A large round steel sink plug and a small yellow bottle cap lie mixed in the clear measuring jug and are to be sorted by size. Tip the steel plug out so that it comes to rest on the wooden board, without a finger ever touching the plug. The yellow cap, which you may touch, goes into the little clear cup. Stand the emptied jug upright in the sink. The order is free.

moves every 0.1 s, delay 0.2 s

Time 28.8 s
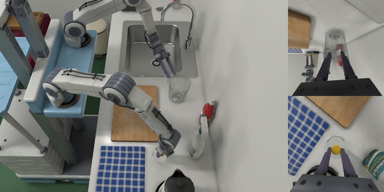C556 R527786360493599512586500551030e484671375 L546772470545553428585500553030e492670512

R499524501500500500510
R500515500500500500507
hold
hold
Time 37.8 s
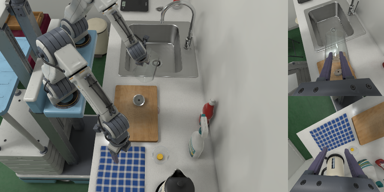C556 R483733340500600500552500586058e439630384 L508737468515587548595500470022e454637470

L511494539479494505500
L510496539478494505500
L509498539478494504500
L508501538478494504500
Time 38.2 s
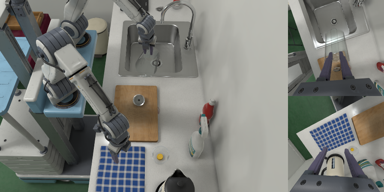C556 R483733340500600500552500586058e439630384 L512735481506597523597500477022e452631486

L507503538479494503500
L505506538479493503500
L505508538479492502500
L504510538479491502500
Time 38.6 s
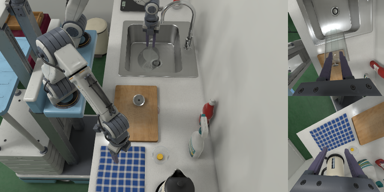C556 R483733340500600500552500586058e439630384 L515735495500600496599500484022e453631497

L503511537479490501500
L502513537479489500500
L501515537479488500500
L501517537480487499500
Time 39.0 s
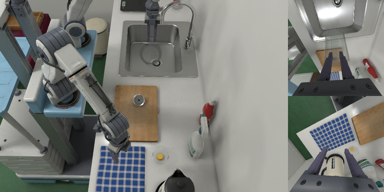C556 R483733340500600500552500586058e439630384 L516739508499596471600500496022e459634509

L500519537481487499500
L500520536482485498500
L499520536482485497500
L500521534483483496500
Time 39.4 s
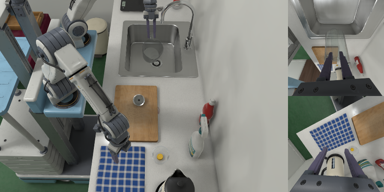C556 R483733340500600500552500586058e439630384 L517745521506586449599500511022e464641524

L500522533484483495500
L501524531485482495500
L501526530485482494500
L502533528486483493500
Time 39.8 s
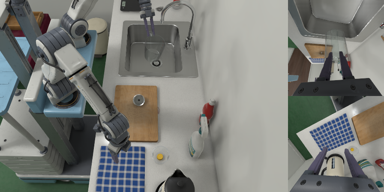C556 R483733340500600500552500586058e439630384 L517753532522573435595500531022e466651539

L503542525487484493500
L503552519490487494500
L503558513492490496500
L501560507496494497500
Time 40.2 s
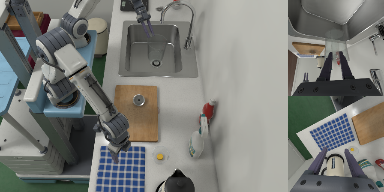C556 R483733340500600500552500586058e439630384 L518765542541559430587499550022e465664554

L501560504
L500558501
L500556500
L500553500
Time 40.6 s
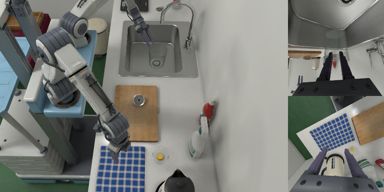C556 R483733340500600500552500586058e439630384 L519786545548554430583499556022e468684562

L500549500
L500543500
L499536500
L499527500
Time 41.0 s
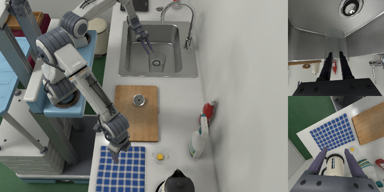C556 R483733340500600500552500586058e439630384 L519804545547554430583499556022e469702564

L500520500499500500528
L500511500
hold
hold
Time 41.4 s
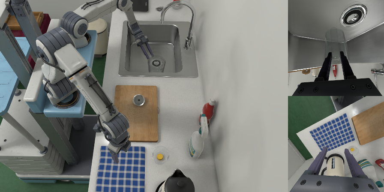C556 R483733340500600500552500586058e439629384 L519814545547553430583499556042e469713564

hold
hold
L499490501
L498477503
L496461506
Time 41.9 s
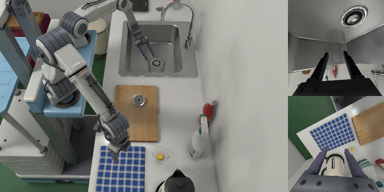C556 R483733340500600500552500586058e439630384 L519815545547553430583500556050e469715564

L494450507500500500503
L493442510
L491438512499500500503
L490436515
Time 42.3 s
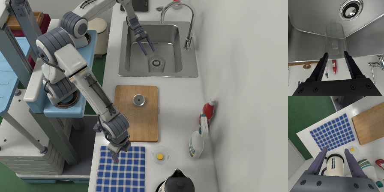C556 R483733340500600500552500586058e439630384 L517801547548553430583499556053e468704565

L488436516499500500503
L488438517
L488443516500501500500
L490454514
